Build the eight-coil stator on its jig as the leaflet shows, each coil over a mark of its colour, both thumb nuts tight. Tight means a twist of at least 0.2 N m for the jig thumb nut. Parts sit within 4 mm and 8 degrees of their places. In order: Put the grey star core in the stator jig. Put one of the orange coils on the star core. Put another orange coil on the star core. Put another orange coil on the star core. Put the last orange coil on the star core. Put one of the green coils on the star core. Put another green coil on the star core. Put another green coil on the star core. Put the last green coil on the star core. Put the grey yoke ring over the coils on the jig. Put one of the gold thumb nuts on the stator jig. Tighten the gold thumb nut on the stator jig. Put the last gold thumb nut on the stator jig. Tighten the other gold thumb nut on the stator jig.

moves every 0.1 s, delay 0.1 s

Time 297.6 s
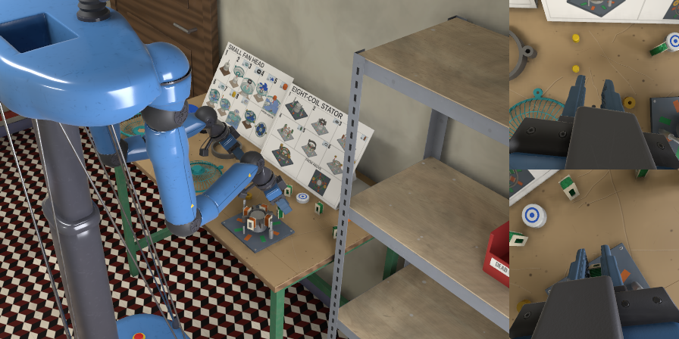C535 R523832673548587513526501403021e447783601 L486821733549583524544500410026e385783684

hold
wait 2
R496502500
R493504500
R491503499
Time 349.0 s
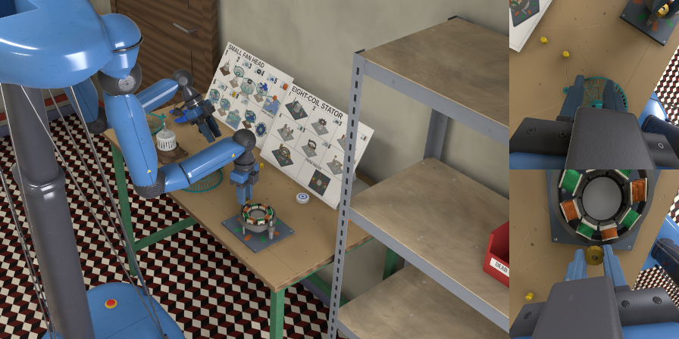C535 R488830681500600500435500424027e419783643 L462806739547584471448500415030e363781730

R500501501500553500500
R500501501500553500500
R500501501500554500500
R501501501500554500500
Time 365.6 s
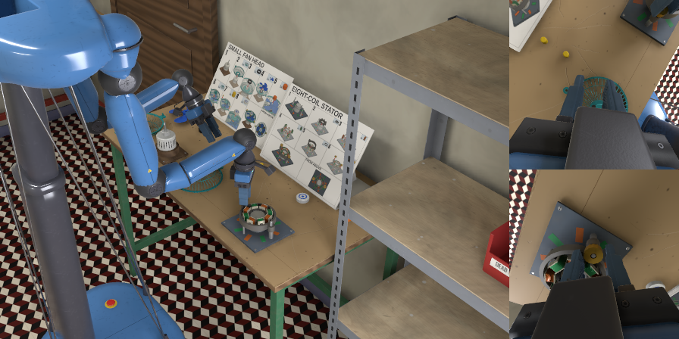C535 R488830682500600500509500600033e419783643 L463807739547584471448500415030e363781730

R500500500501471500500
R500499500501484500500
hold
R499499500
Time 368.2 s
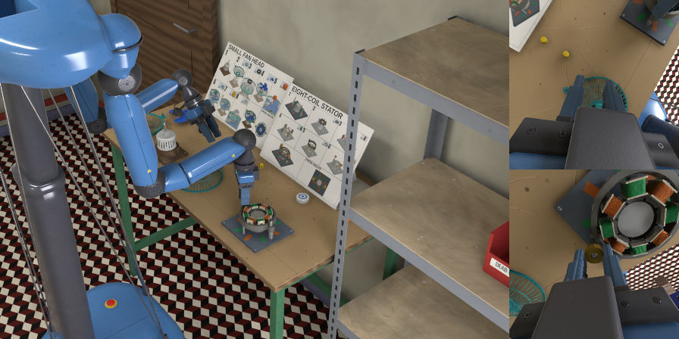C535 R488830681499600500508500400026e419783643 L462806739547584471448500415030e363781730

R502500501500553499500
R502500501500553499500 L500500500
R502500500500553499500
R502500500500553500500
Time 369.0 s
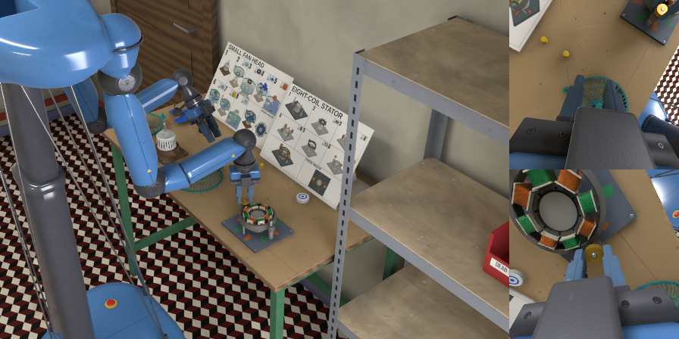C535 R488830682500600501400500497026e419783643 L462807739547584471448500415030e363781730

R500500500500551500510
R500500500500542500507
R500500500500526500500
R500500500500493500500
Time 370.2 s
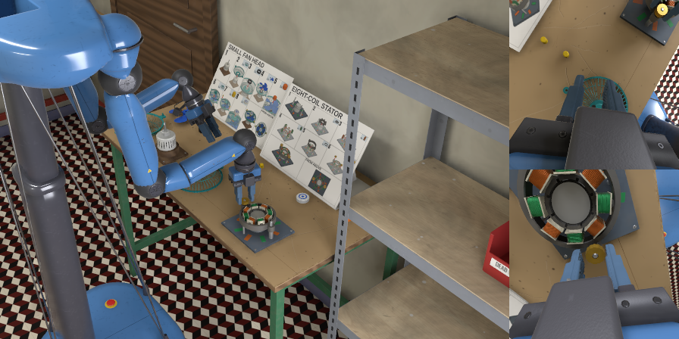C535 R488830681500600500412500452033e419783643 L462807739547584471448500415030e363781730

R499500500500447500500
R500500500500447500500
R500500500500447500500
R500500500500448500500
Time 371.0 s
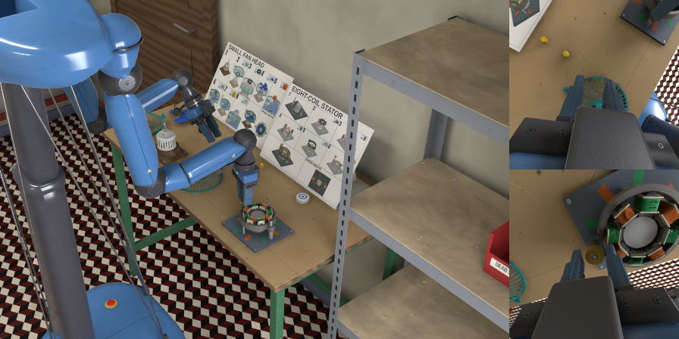C535 R488830681500600500551500414033e419783643 L462807739547584471448500415030e363781730

R500500500500447500500
R500500500500448500500
R500500500500448500500
R499499500500447500500
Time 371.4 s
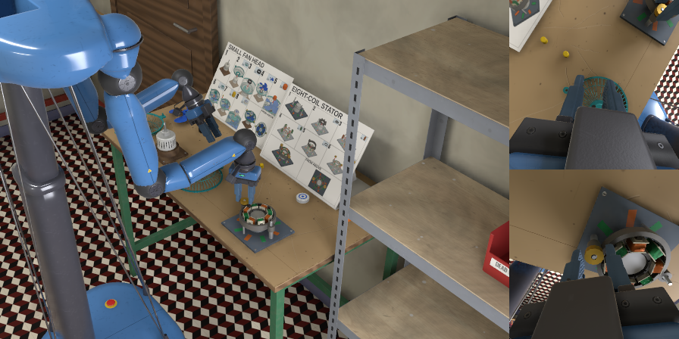C535 R488830682500600500597500477033e419783643 L462807739547584471448500415030e363781730

R499499500501447500500
R500500500501447500500
R500500499500447500500
R500500500500448499500
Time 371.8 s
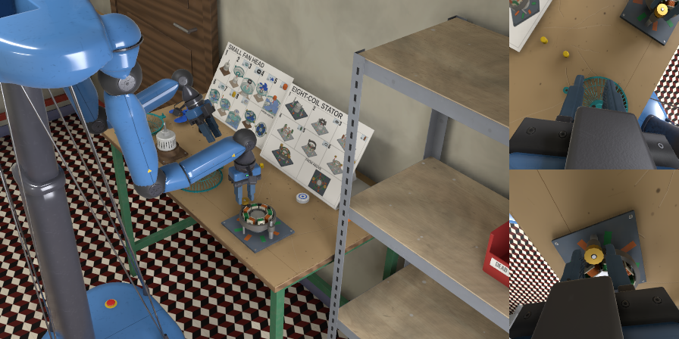C535 R488830682500600500584500555033e419783643 L462807739547584471448500415030e363781730

R500499500500448499500
R500499500500447500500
R500500500500449500467
R500500500500459500500
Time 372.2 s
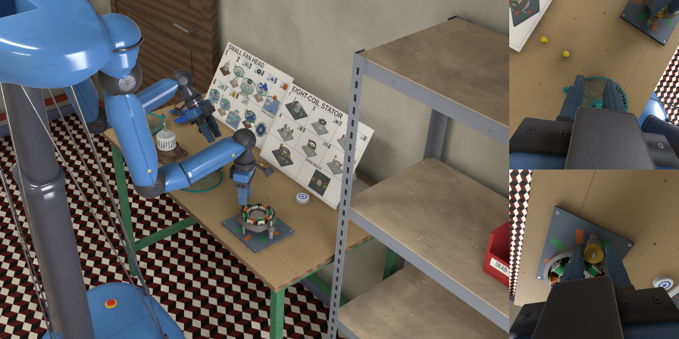C535 R488830682500600500519500598033e419783643 L462807739547584471448500415030e363781730

R500500500500470500500
R500500500500484500500
R499500500500495500500
hold
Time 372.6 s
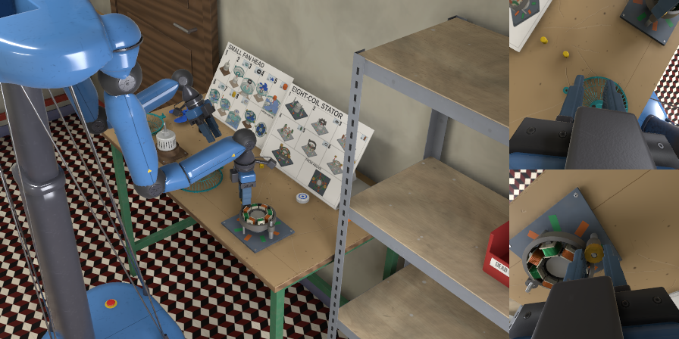C535 R488830681500600500472500596027e419783643 L462807739547584471448500415030e363781730

hold
hold
hold
R500500500500522500500
R499500500500545500500
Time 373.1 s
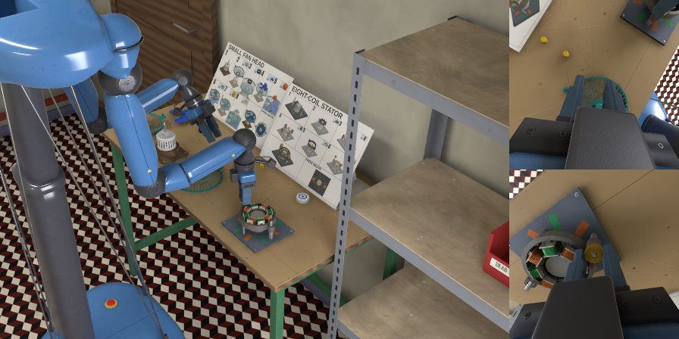C535 R488830681500600500476500597027e419783643 L462807739547584471448500415030e363781730

R499500501500553500500
R499500501500553500500
R499500501500553500500
R500500501500552500500
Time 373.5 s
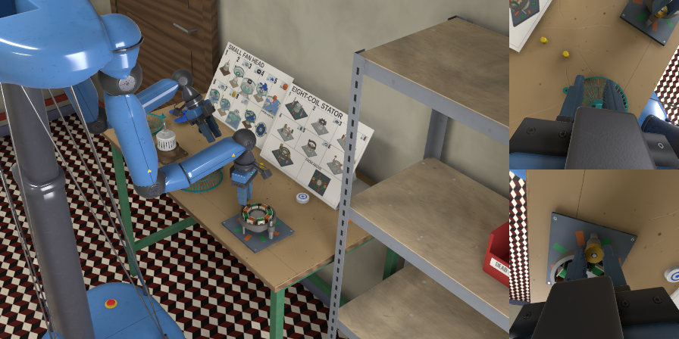C535 R488830681500600500552500585027e419783643 L463807739547584471448500415030e363781730

R500500501500553500500
R500500501501553500500
R500500502501553500500
R500500502500553500500
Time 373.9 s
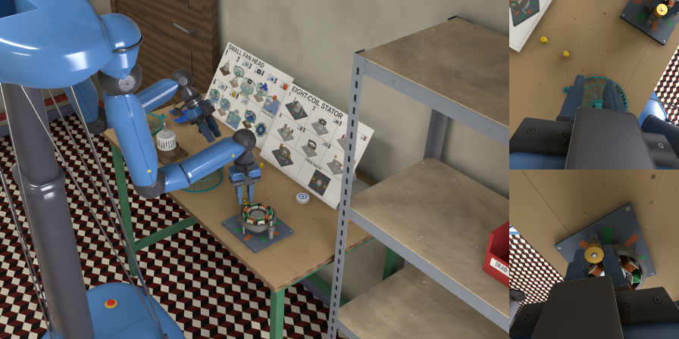C535 R488830681500600500598500521027e419783643 L462806739547584471448500415030e363781730

R500500502500553500500
R501500502501553500500
R501500502501553500500
R501500502501553500500
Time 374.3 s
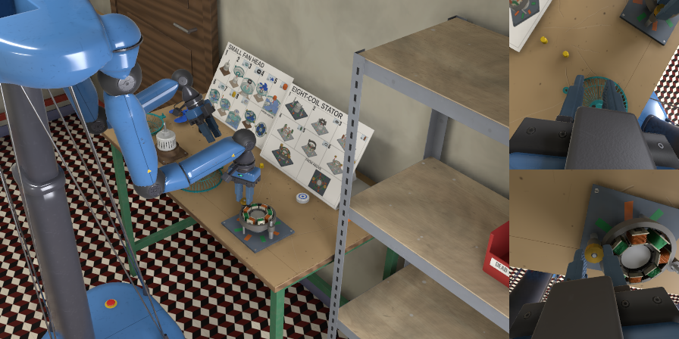C535 R488830681500600500583500444027e419783643 L462806739547584471448500415030e363781730

R501500502500553500500
R501500501500552500500
R502500501500553499500
R502500501500553499500
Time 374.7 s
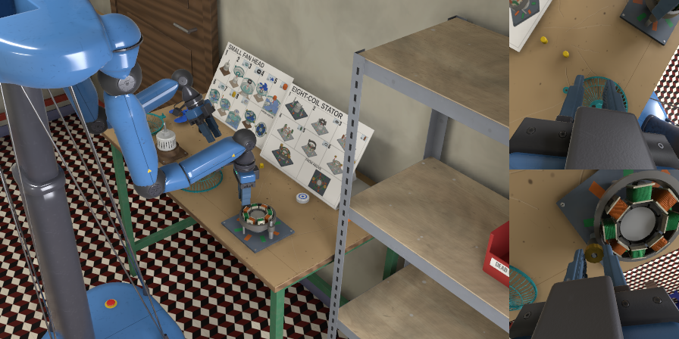C535 R488830681499600500518500402027e419783643 L462806739547584471448500415030e363781730

R502500501500553499500
R502500501500553499500
R502500501500553499500
R501500500500553500500
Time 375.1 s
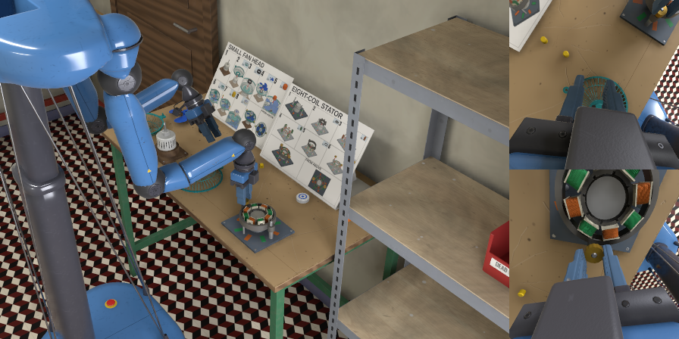C535 R488830681500600500441500419027e419783643 L462806739547584471448500415030e363781730

R501500500500553500500
R501500500500553499500
R501500500499553499500
R501500500500553500500
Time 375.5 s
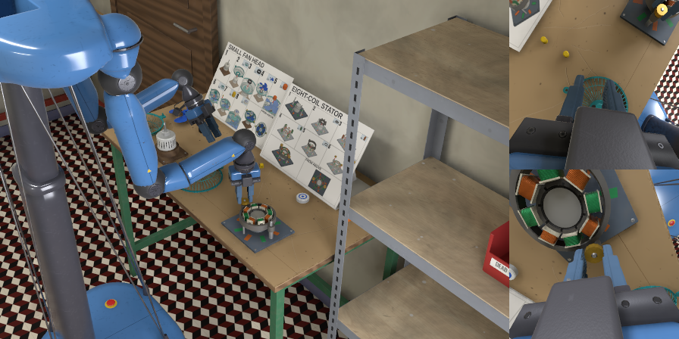C535 R488830682500600500401500487027e419783643 L462807739547584471448500415030e363781730

R501500500500553500500
R501500500500551500510
R500500500500542500506
R500500500500527500500
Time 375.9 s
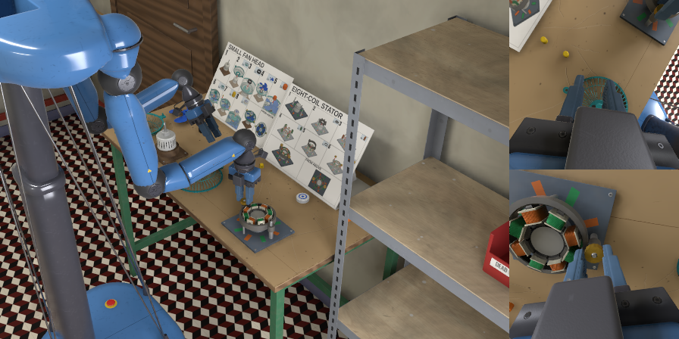C535 R488830682500600500420500560027e419783643 L462806739547584471448500415030e363781730

R500500500500496500500
R500500500500468500500
R500500500500457500500
R500500500500455500500
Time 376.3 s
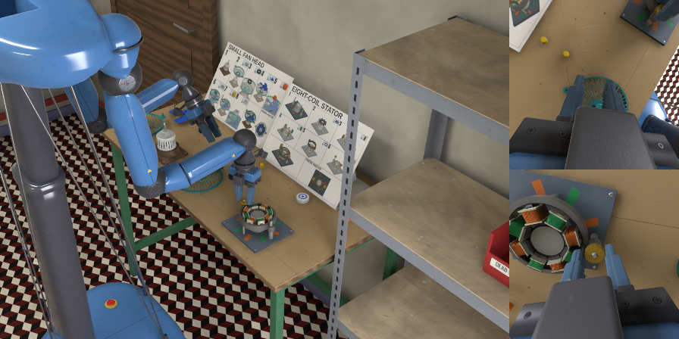C535 R488830682500600500411500545033e419783643 L462807739547584471448500415030e363781730

R500499500500454500500
R500499500500454500500
R500500500500455500500
R499500500500455500500
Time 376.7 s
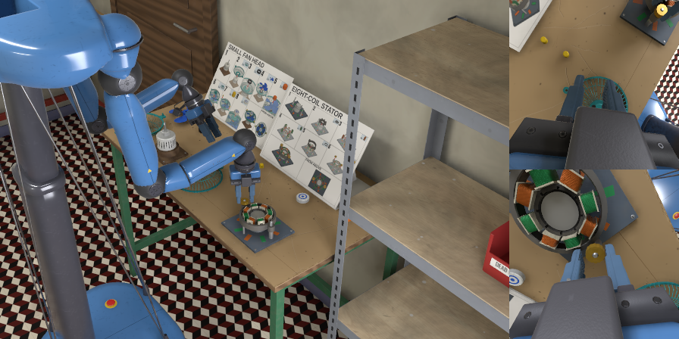C535 R488830682500600500403500477033e419783643 L462807739547584471448500415030e363781730

R499500500500455500500
R500500500501456500467
R500500499500464500500
R500500499500474500500
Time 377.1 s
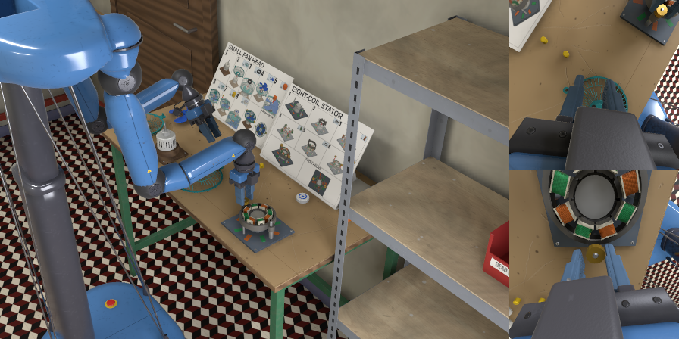C535 R488830682500600500437501422033e419783643 L462807739547584471448500415030e363781730

R500499500500486500500
hold
hold
hold
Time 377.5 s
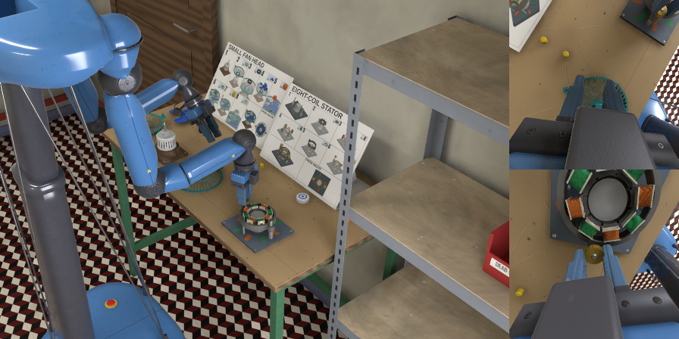C535 R488830681500600500452500412027e419783643 L462806739547584471448500415030e363781730

hold
R500499501500520500500
R500499501500537500500
R500499501500536500500
R500499501500527500500
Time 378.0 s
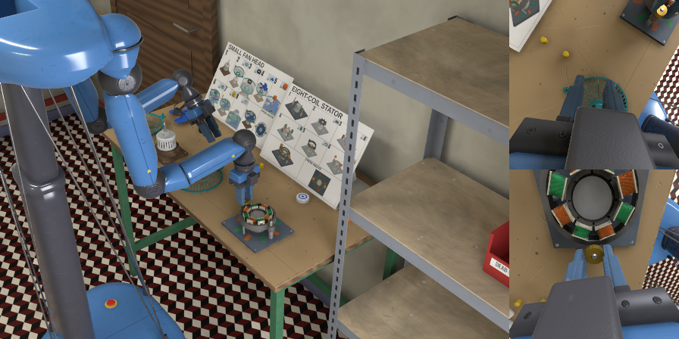C535 R488830681500600500426500433027e419783643 L462806739547584471448500415030e363781730

R501499501500515500500
hold
hold
R501500501500511499500
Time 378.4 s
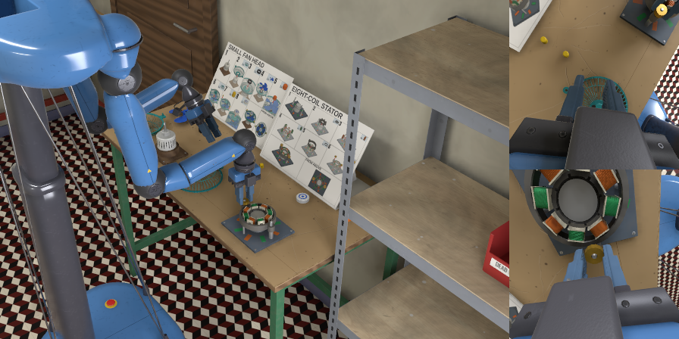C535 R488830681500600500415500447027e419783643 L462806739547584471448500415030e363781730

R501500501500522499500
R501500501501526500500
R501500501501526500500
R501500500500526500500
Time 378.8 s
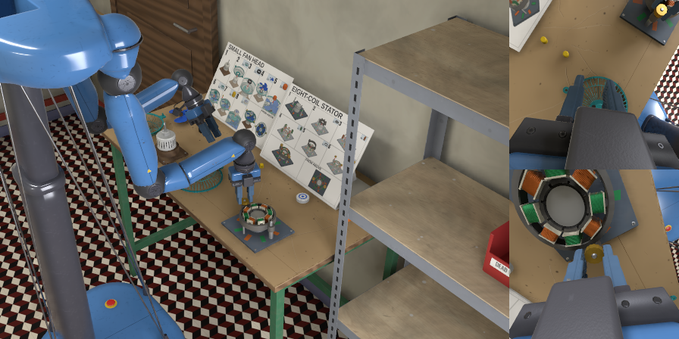C535 R488830681500600500403500474027e419783643 L462806739547584471448500415030e363781730

R501500500500526500500
R501499500500522500500
R501499500500515499500
R501500500500508499500
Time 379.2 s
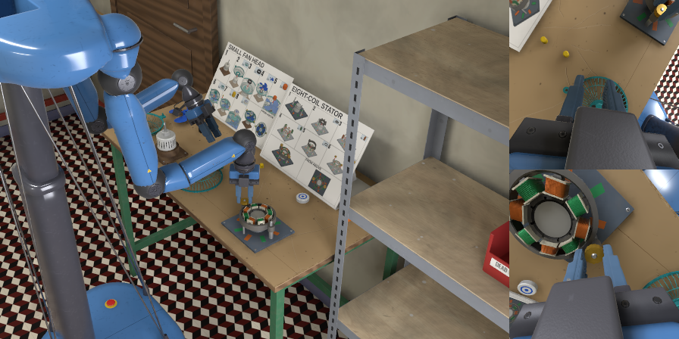C535 R488830681500600500400500507027e419783643 L462807739547584471448500415030e363781730

hold
R501500500500501500500
hold
R501500500500501500510
R501500500500500500507
R501500500500500500500
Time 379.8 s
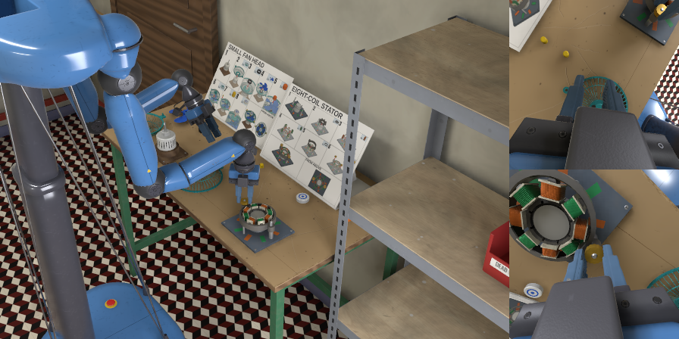C535 R488830681500600500401500512026e419783643 L462806739547584471448500415030e363781730

hold
R500498500
R499489500
R500480500500499500500
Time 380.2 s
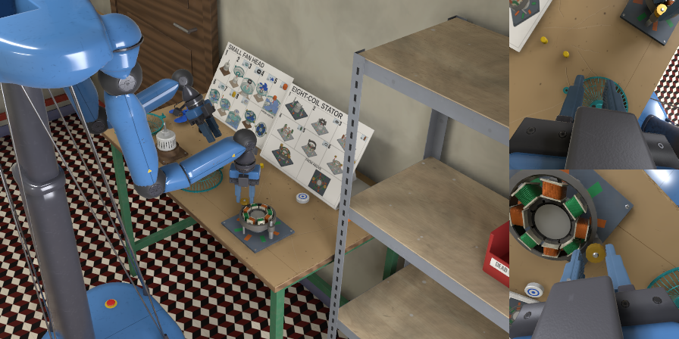C535 R489829681500600500401500512033e419783643 L463807739547584471448500415030e363781730

R504480500498496500500
R510484501497492500500
R516490501496488500500
R519495501494485501500
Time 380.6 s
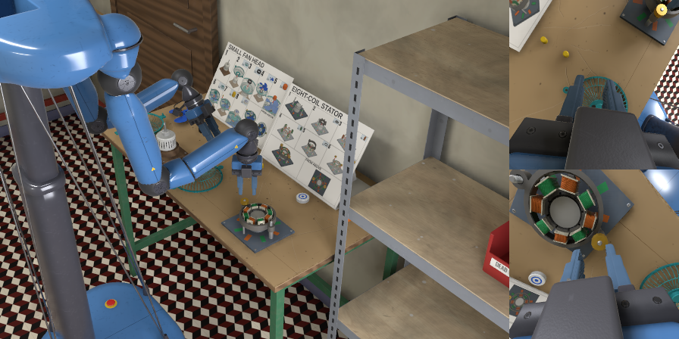C535 R491821682501600497400501503033e422782645 L462806739547584471448500415030e363781730

R520498501494484500500
R521498501495484499500
R520497501494484499500
R520497501494484498500
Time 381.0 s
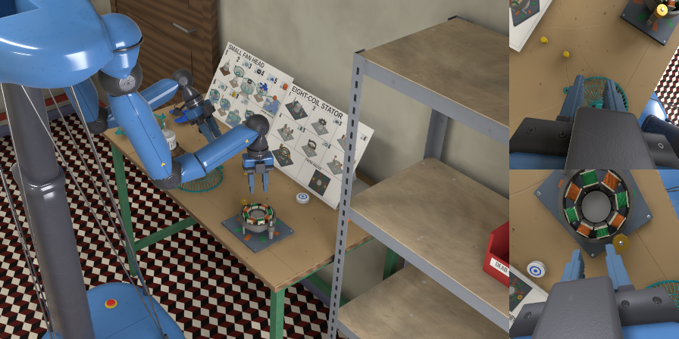C535 R501821682502599489402500479033e430780650 L463807739547584471448500415030e363781730

R521497501495484498500
R521497502495484498500
R521497502495485497500
R518498501495486497500
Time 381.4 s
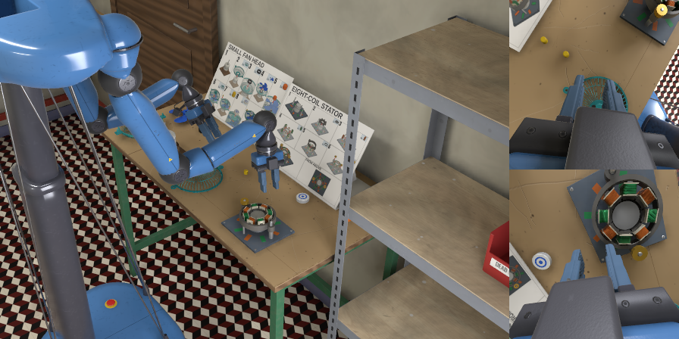C535 R510819683509598482410500456033e436778654 L462807739547584471448500415030e363781730

R514498501497489498500
R508498501498493499500
R504499500
hold
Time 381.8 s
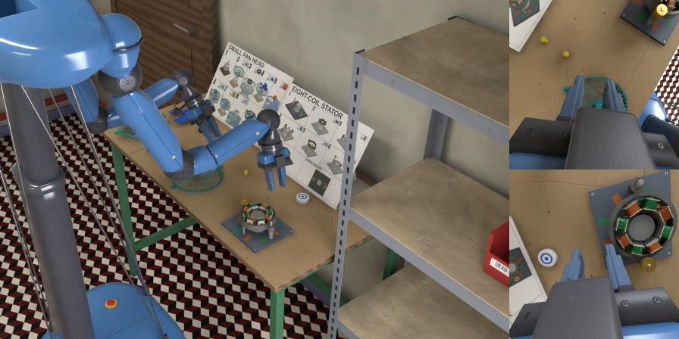C535 R515819683514597479417500444033e439777656 L462807739547584471448500415030e363781730

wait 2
B500499501
B499494504
R500499500 B497488507
B496481511
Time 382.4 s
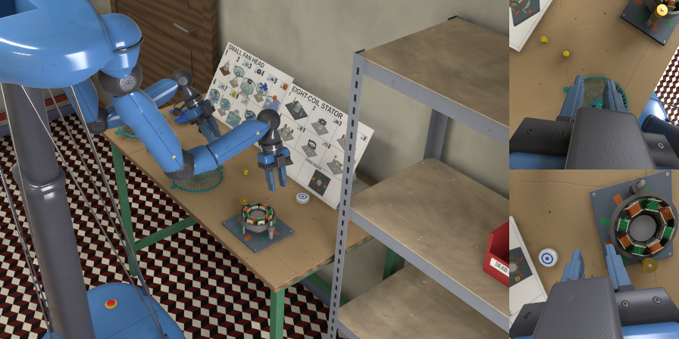C535 R515819684514597479418500443033e440777655 L462807739547583471448500415030e363781729

B495475515
B495469518
B494464521
B493459524
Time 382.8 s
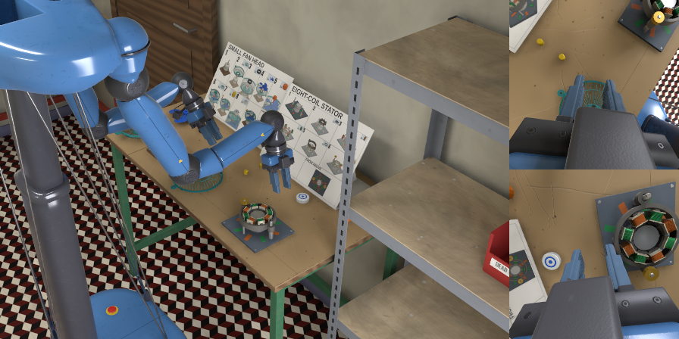C535 R520818681515597480420500440033e445776649 L464806733548583473452500412030e365781720

B492456527
B492453529
B491450530
B491447531
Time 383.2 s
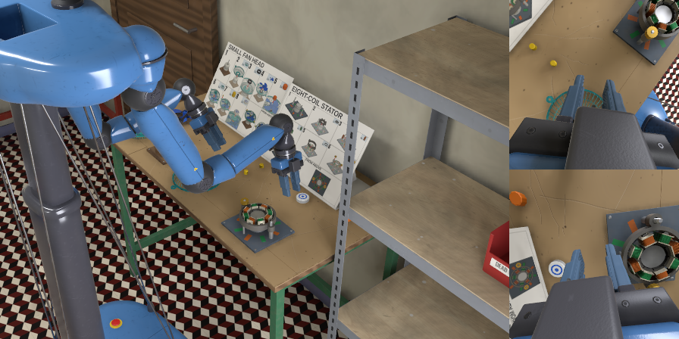C535 R527819676517597481425500434033e456776639 L468807725550584477459500409030e371781703

B491446532
B491446532
B491448531
B491449531
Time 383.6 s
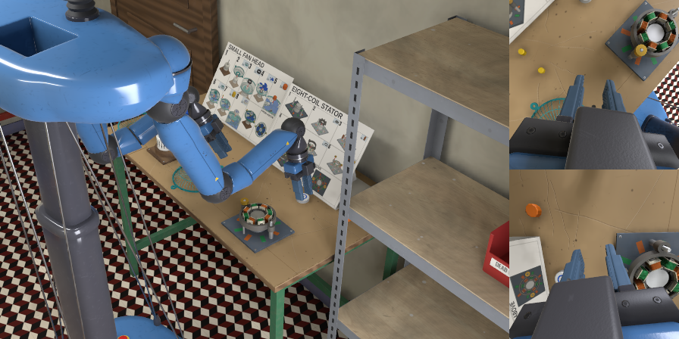C535 R538819671518597483432500427033e470776627 L474806714552584483468500405030e379781683

B491451530
B492454528
B493458525
B493462522
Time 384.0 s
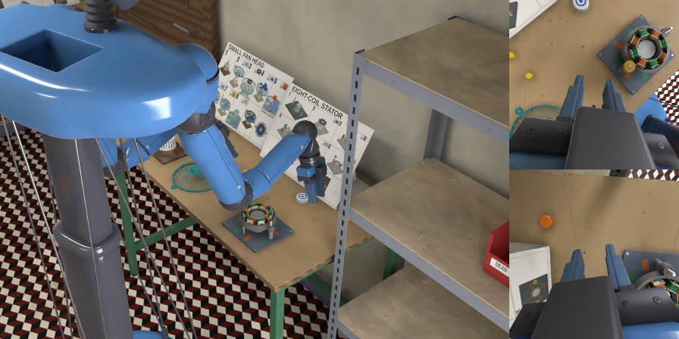C535 R547819668520597485439500421033e484776618 L480806704553584487477500403030e388781665

B494467520
B495472517
B496478513
B497485509
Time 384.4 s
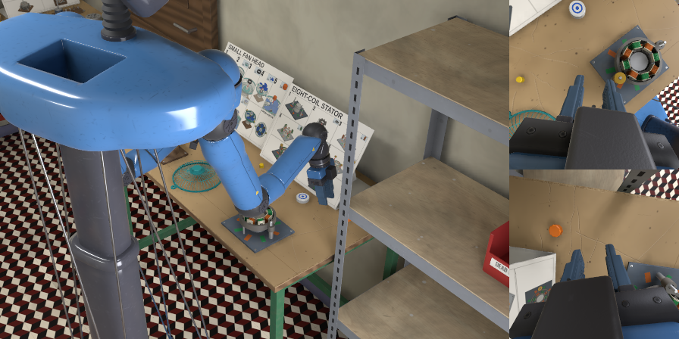C535 R554819666521597486444500417033e494776613 L485806698554584491483500401030e395781654

B498491506
hold
hold
hold
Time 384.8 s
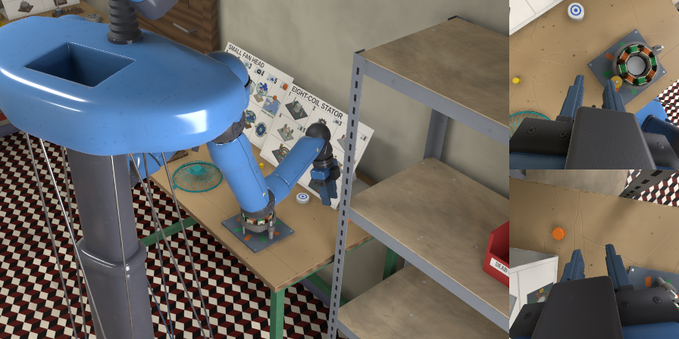C535 R556819666521597486446500416033e497776611 L486807696554584492485500401030e398781650

R500503500e500503500 L500503500e500503500
R500511499e500511500 L500510499e500511500
R500518499e500518500 L500518499e500518500
R500520500e500521500 L500521500e500521500
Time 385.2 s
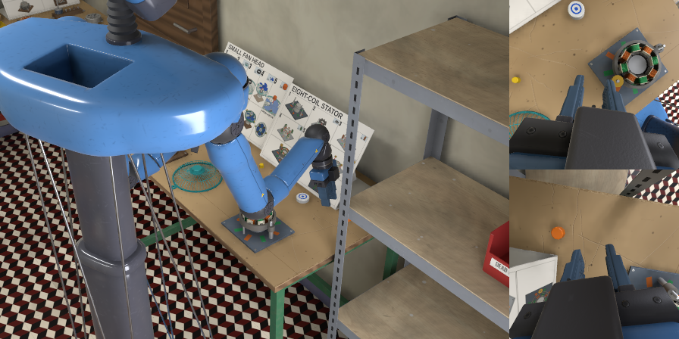C535 R556821666521597486446500416033e497778611 L486809697554584492485500401030e397783650

R500518501e500520501 L500518501e501520500
R500512501e500514500 L500512500e501514500
R500504500 L500504500
hold
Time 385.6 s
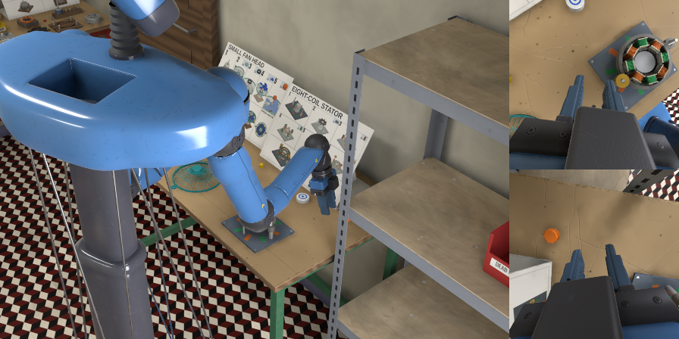C535 R556829666521597486446500416033e497787611 L486817697554584492485500401030e398791650

hold
hold
hold
R501500500499497499507
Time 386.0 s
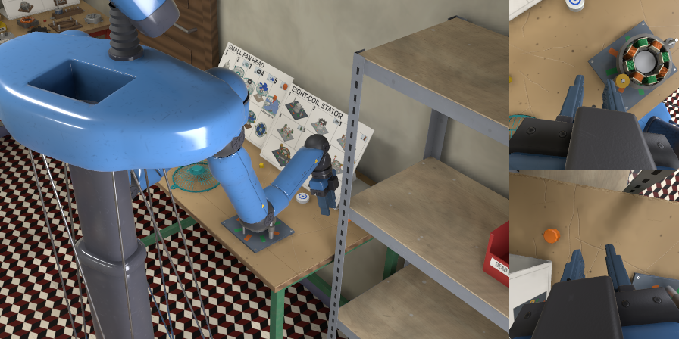C535 R556829666521597486446500416033e497787611 L486817697554584492485500401030e398791650

R502500499499494498500
R503500499498489497500
R504500499497485495500
R505501498497483494500
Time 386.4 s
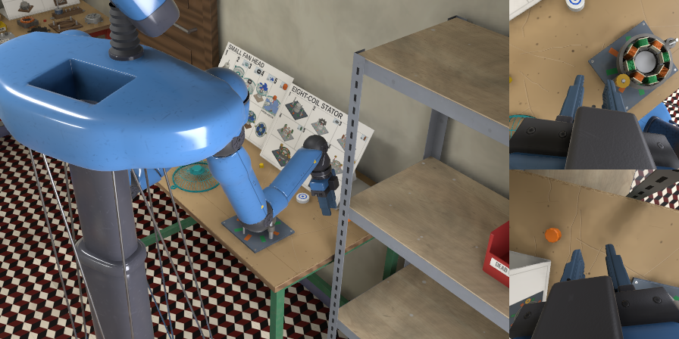C535 R557829666525596487454500411033e496787610 L486817697554584492485500401030e398791650

R505502498497482494500
R505501499497482494500
R504501500498483494500
R505500500499483493500
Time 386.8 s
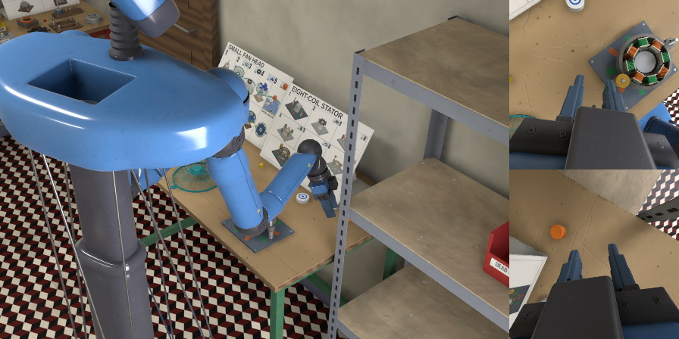C535 R559829665537593490479498402040e493789607 L486817697554584492485500401030e398791650

R505500499499482493500
R505500500499482493500
R506500501500482493500
R506500502500483493500
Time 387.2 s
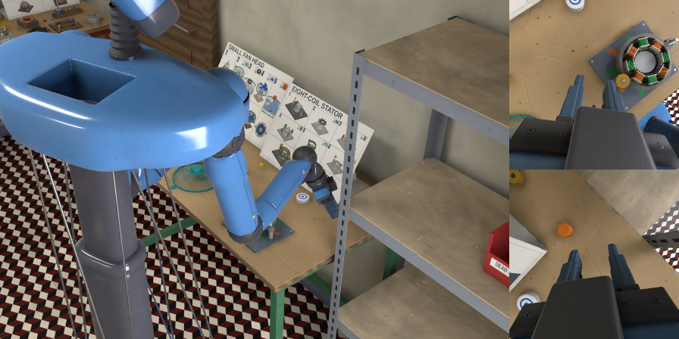C535 R561829665547588500506497400040e488791601 L486817697554584492485500401030e398791650

R507500503501483493500
R510500505502482493500
R513501507502482494500
R517500512502483494500
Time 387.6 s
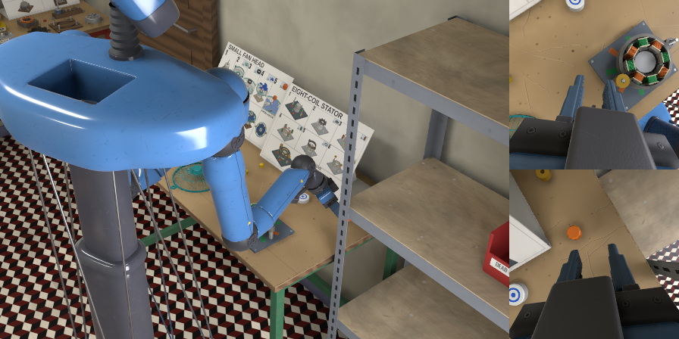C535 R565830667554583515532496405040e485793595 L486817697554584492485500401030e398791650

R522500516503484495500
R529501522503485496500
R535502528503486496500
R537505532504488498500
